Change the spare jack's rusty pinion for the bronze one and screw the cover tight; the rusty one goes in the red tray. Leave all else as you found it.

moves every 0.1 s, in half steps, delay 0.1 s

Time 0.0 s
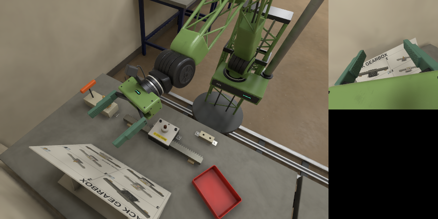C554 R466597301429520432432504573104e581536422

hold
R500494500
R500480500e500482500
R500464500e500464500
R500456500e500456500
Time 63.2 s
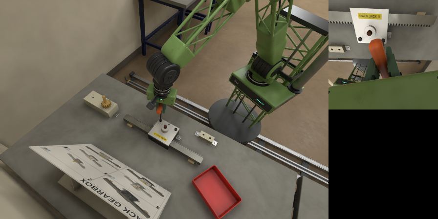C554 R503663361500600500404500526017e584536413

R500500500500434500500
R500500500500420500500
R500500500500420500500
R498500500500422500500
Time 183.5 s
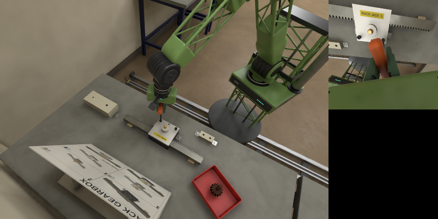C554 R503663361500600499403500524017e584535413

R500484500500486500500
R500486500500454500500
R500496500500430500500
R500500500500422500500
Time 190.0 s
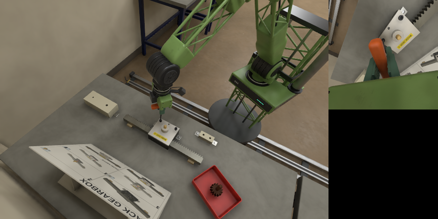C554 R503664361500600499519499402017e584536413

R500502500502580500500
R500502500502580500500
R500502502500580498500
R500502502500580498500
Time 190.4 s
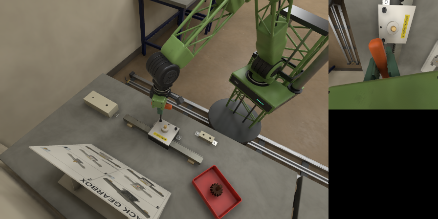C554 R503664361501600499466500406017e584536413

R500502500502580500500
R502502500502580500500
R502502500500580500500
R500502500500580500500
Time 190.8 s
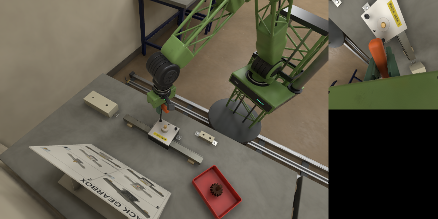C554 R503664361500600499414500449017e584536413

R500502500500580498500
R500502500500578500500
R502502500500574500500
R500502500500562500500
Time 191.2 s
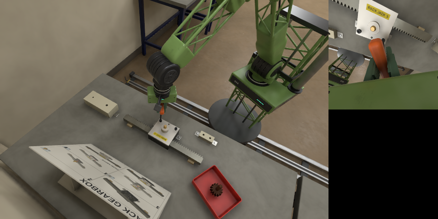C554 R503664361500600499400500499017e584536413

R500500500500544500500
R500492500500516500500
R500484500500486500500
R500486500500454500500
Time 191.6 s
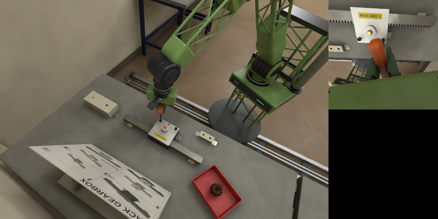C554 R503662361500600499402500520017e585535414

R500496500500430500500
R500500500500422500500
R500500500500422500500
R500500500500422500500
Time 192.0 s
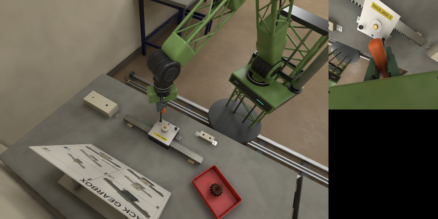C554 R503661361500600499404500472017e585535414

R498500500500422500500
R500498500500422500500
R500500500500420500500
R500500500500420500500
